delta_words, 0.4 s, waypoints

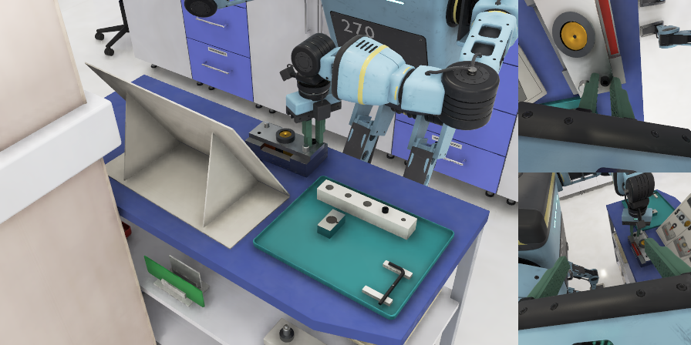R -30 490 1349, 62 46 -64, -71 -3 -71, 110. L 77 774 1061, 0 100 0, 90 0 43, 18. Base. Camera 839, -4 63 77, 100 6 0

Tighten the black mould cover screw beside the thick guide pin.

R right 0 L right 0 ccw 52 B500500500
